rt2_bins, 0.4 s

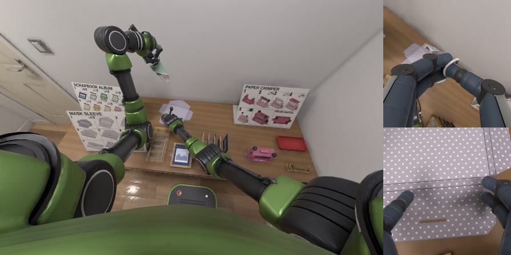R 641 199 28, 57 -18 -80, -22 -97 6, 90, tips 0 -54 145, 12 53 147, -12 53 147. L 675 242 499, 62 0 -79, 45 -82 35, 0, tips 0 3 142, 12 -2 144, -12 -5 145. Base. Head 6 60. Camera 101 9 861, 49 5 -87, 10 -99 0

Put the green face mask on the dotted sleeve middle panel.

0 128 128 127 128 129 128 72 128 128 128 128 128 128 128 128 128 128 128 128 128 128 128 254 128 128 128 128 128 128 128 128 128 128 128 128 128 128
